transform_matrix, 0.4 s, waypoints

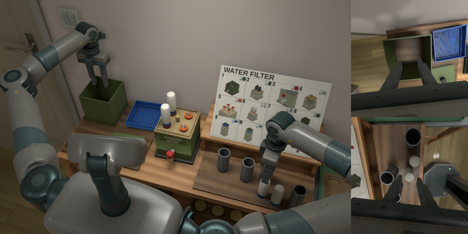R 489 -320 145, -1 0 -100, -99 13 1, 44. L 696 467 198, 0 0 -100, 6 -100 0, 46. Base. Camera -257 -295 1175, 64 27 -72, 35 -94 -4
right matrix: -0.127 -0.992 -0.006 0.489 -0.992 0.127 0.000 -0.320 0.001 0.006 -1.000 0.145; gripper: 0.044
left matrix: 0.998 0.062 0.002 0.696 0.062 -0.998 -0.004 0.467 0.002 0.004 -1.000 0.198; gripper: 0.046
base: 0.000 0.000 0.000

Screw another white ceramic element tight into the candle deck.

right matrix: -0.092 -0.996 -0.007 0.489 -0.996 0.092 0.000 -0.319 0.001 0.007 -1.000 0.089
left matrix: 0.998 0.062 0.002 0.696 0.062 -0.998 -0.004 0.467 0.001 0.004 -1.000 0.198
